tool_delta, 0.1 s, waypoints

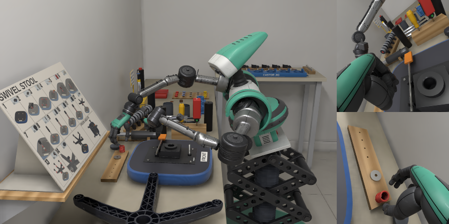R -247 699 1630, 0 100 0, -78 0 -63, 44, tips 15 18 124, 23 77 125, 6 78 125, -10 40 66, -22 39 60. L -64 619 1494, -5 94 32, 13 33 -94, 0, tips 21 -44 80, 18 -48 125, 7 -44 74, -10 -40 66, -22 -39 59. Base. Camera 777, -1 32 95, 100 2 0

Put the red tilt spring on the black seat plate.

R504498519500500498492t500508499i500496500m500496500r500500499l500500499 L500500499500501501500t500501501i500500500m500500500r500500500l500500501 B500500500
